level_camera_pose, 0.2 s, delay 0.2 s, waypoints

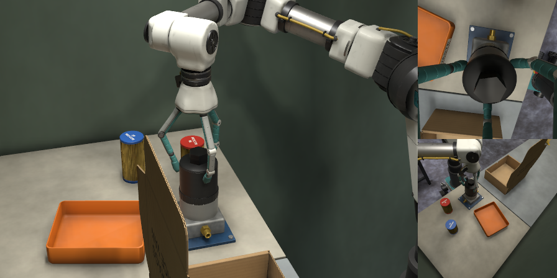R -23 762 1217, 1 100 0, 100 -1 -8, 74, tips 0 -41 198, 40 24 199, -36 21 199. Base. Camera 1739, 0 49 87, 100 0 0
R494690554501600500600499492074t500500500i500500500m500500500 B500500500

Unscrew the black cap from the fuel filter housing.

R494690555500600500584500554059t500546485i443464476m559468474
